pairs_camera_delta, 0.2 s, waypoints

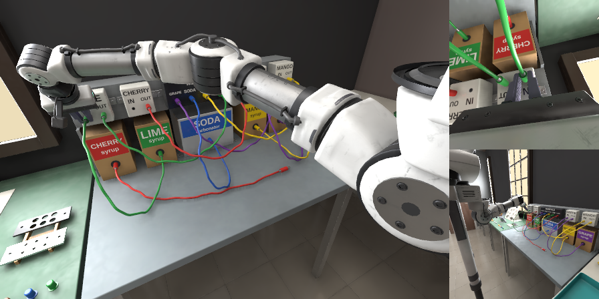R -428 -96 633, -21 35 91, -91 27 -32, 14. Base. Camera 499, -5 -84 -54

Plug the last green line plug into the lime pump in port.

position x=-8 y=-9 z=+15 rotation rx=-2.2 ry=+0.5 rz=-0.4 grip=-14 | base forward=+0 left=+0 turn_left=+0.0
